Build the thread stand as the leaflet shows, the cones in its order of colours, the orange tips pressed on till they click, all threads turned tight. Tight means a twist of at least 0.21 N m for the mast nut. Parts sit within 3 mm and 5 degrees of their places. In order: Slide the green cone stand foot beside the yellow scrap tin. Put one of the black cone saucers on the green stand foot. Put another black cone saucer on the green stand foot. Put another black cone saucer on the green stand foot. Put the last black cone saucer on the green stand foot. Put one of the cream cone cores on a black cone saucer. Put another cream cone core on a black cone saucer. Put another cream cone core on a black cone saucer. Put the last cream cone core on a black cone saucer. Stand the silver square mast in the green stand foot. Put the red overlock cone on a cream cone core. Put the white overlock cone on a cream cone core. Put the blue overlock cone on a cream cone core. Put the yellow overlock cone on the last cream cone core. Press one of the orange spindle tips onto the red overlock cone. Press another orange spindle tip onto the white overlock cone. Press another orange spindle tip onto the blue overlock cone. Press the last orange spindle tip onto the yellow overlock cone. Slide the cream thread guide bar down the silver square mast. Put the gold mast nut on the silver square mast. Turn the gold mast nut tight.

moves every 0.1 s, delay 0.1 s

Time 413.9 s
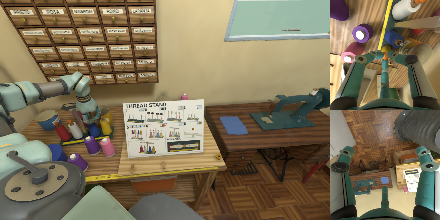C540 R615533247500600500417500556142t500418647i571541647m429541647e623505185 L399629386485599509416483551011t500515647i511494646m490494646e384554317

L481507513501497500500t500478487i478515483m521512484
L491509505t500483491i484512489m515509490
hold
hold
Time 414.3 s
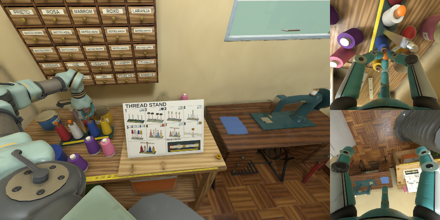C540 R615533247500600500417500556142t500418647i571541647m429541647e623505184 L391630392485599508414483548010t500515647i512494646m490494645e386555320

L500499498500500501500
hold
hold
hold
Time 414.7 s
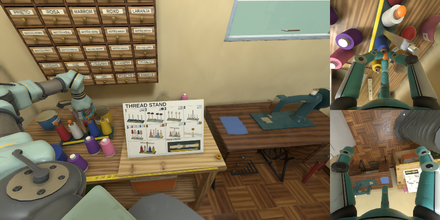C540 R615533247500600500417500556142t500418647i571541647m429541647e623505184 L391631392484598509414482548011t500515647i512494646m490494645e386556320

hold
hold
L501497498
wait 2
L501498498
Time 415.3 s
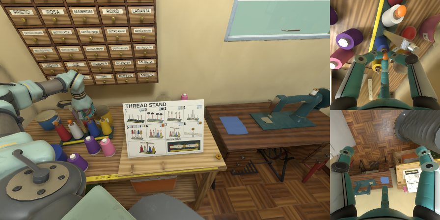C540 R615533247500600500417500556142t500418647i571541647m429541647e623505184 L391631392484598508414482548011t500515647i512494646m490494645e386556320

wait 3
L500499499500500501500
L501499499501500505500
L502500500502500508500
L504500500503500511500
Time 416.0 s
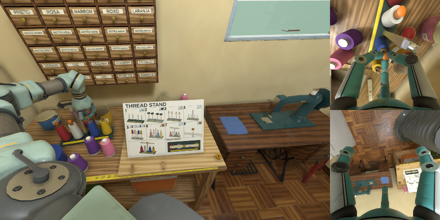C540 R615533247500600500417500556142t500418647i571541647m429541647e623505184 L391631392482598509414480548011t500515647i512494646m490494645e386556320

L503500500504500511500m514510491
L503500500503500510500
L502501500502500507500
L501503499
